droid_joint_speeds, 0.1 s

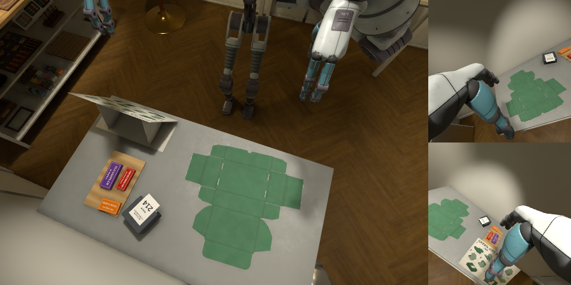R joints 131 51 -54 98 -100 111 -138, 658 -294 1485, 0 0 -100, 100 0 0, 119, tips 21 -14 152, 30 130 154, 6 130 155. L joints 117 43 -43 98 67 -113 40, 717 259 1424, 0 0 -100, -100 0 0, 119, tips 21 14 152, 30 -130 154, 6 -130 154. Torso joints 466. Base. Camera 1145 127 1893, -36 -13 -93, -24 97 -5

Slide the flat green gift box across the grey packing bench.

[0.00, -0.01, 0.00, 0.00, 0.00, 0.00, 0.01, 0.00, 0.000, 0.000, 0.000, 0.000, 0.000, 0.000, 0.000, 0.000, 0.000, 0.00, 0.01, 0.00, 0.00, 0.00, 0.01, -0.01, 0.00, 0.000, 0.000, 0.000, 0.000, 0.000, 0.000, 0.000, 0.000, 0.000, 0.000, 0.009, 0.031, -0.02]
